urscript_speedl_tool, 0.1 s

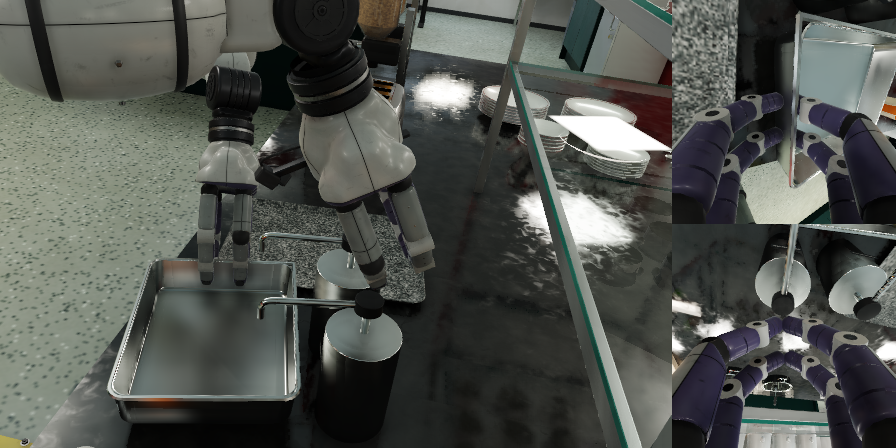R 120 412 590, 41 91 8, -20 0 98, 0, tips 29 -13 234, 29 9 234, -29 11 234, -29 -11 234. L -136 634 820, 5 82 -58, 7 -58 -81, 1, tips 29 13 233, 29 -13 232, -29 -13 233, -29 13 233. Camera 1606, 6 53 85, 99 -11 0

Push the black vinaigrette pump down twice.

speedl(in_tool([0.035, -0.005, 0.070, 0.00, 0.00, 0.00]), a=5) # right
rq_move(255) # right
set_thumb([0.000, 0.000, 0.000]) # right
set_index([0.000, 0.000, 0.000]) # right
set_middle([0.000, 0.000, 0.000]) # right
set_ring([0.000, 0.000, 0.000]) # right
speedl(in_tool([0.000, -0.001, -0.001, 0.00, 0.00, 0.00]), a=5) # left
rq_move(255) # left
set_thumb([0.000, 0.000, 0.000]) # left
set_index([0.000, 0.000, 0.000]) # left
set_middle([0.000, 0.000, 0.000]) # left
set_ring([0.000, 0.000, 0.000]) # left
